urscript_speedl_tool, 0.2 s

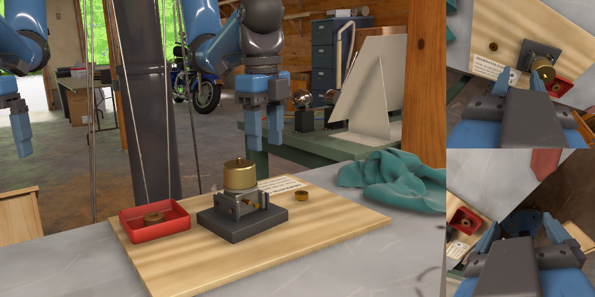R -397 153 646, 0 100 0, -99 0 11, 94. L 65 178 698, 0 100 0, -75 0 -66, 44. Base. Camera 334, -2 26 97, 100 6 0

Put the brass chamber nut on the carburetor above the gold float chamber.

speedl(in_tool([0.000, 0.000, 0.000, 0.00, 0.00, 0.00]), a=5) # right
rq_move(0) # right
speedl(in_tool([0.021, -0.178, 0.107, -0.01, -0.01, -1.35]), a=5) # left
rq_move(135) # left
set_base([0.000, 0.000, 0.00])
